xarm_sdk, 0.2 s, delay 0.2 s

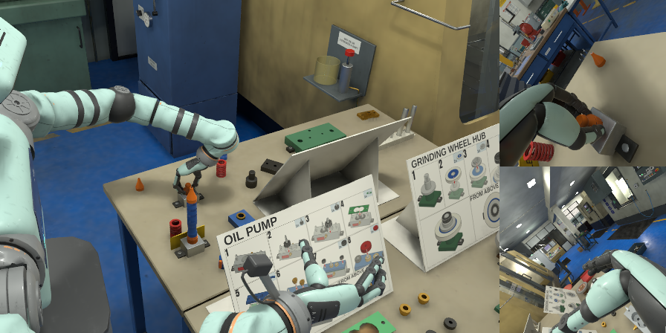R 455 -359 1327, 58 81 -7, 81 -59 -7, 81, tips 13 -10 103, 18 89 104, 3 90 105. L 445 341 907, 0 -1 -100, 99 -14 0, 17, tips 23 -24 104, 19 -55 105, 5 -53 105. Base. Camera 149 -716 1788, 34 74 -59, 92 -38 6
right.set_servo_cartesian([454.6, -358.6, 1326.8, -134.6, -84.6, 8.8])
right.set_gripper_position(850)
right.move_thumb(12.6, -10.3, 103.3)
right.move_index(17.8, 89.0, 104.3)
right.move_middle(3.4, 89.6, 105.3)
left.set_servo_cartesian([445.0, 340.6, 907.1, -179.8, 0.7, 81.8])
left.set_gripper_position(183)
left.move_thumb(23.2, -24.2, 103.9)
left.move_index(19.2, -55.4, 105.4)
left.move_middle(4.7, -52.8, 104.5)
base.move(0.0, 0.0, 0.0)

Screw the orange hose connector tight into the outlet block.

right.set_servo_cartesian([454.2, -359.4, 1326.8, -134.7, -84.5, 8.8])
left.set_servo_cartesian([444.6, 340.8, 908.3, -179.7, 0.2, 37.7])
left.set_gripper_position(6)
left.move_thumb(7.5, -44.2, 96.3)
left.move_index(19.0, -42.9, 101.5)
left.move_middle(5.2, -46.3, 101.7)
